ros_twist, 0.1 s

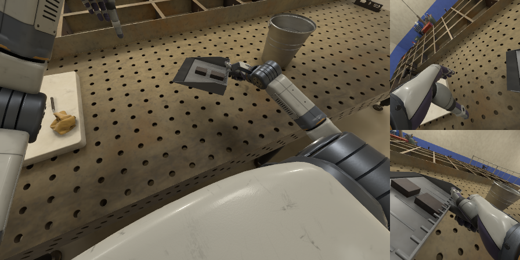R 552 -452 220, 40 16 -90, 81 -52 26, 0, tips 65 96 79, 19 29 74, 5 30 70, -9 28 64, -21 30 61. L 624 -54 502, 0 0 -100, -100 0 0, 96, tips 15 12 123, 21 -106 124, 4 -106 125, -13 -107 122, -28 -104 102. Base. Camera 114 -31 686, 48 -26 -84, -46 -89 0

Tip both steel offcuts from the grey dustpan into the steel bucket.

right_twist: {linear: {x: 0.000, y: 0.000, z: 0.000}, angular: {x: 0.00, y: 0.00, z: 0.00}}
right_gripper: {position: 0.000}
right_thumb: {thumb_x: 0.000, thumb_y: 0.000, thumb_z: 0.000}
right_index: {index_x: 0.000, index_y: 0.000, index_z: 0.000}
right_middle: {middle_x: 0.000, middle_y: 0.000, middle_z: 0.000}
right_ring: {ring_x: 0.000, ring_y: 0.000, ring_z: 0.000}
right_little: {little_x: 0.000, little_y: 0.000, little_z: 0.000}
left_twist: {linear: {x: 0.000, y: 0.000, z: 0.000}, angular: {x: 0.00, y: 0.00, z: 0.00}}
left_gripper: {position: 0.096}
left_thumb: {thumb_x: 0.000, thumb_y: 0.000, thumb_z: 0.000}
left_index: {index_x: 0.000, index_y: 0.000, index_z: 0.000}
left_middle: {middle_x: 0.000, middle_y: 0.000, middle_z: 0.000}
left_ring: {ring_x: 0.000, ring_y: 0.000, ring_z: 0.000}
left_little: {little_x: 0.000, little_y: 0.000, little_z: 0.000}
cmd_vel: {linear: {x: -0.016, y: -0.245}, angular: {z: 0.17}}
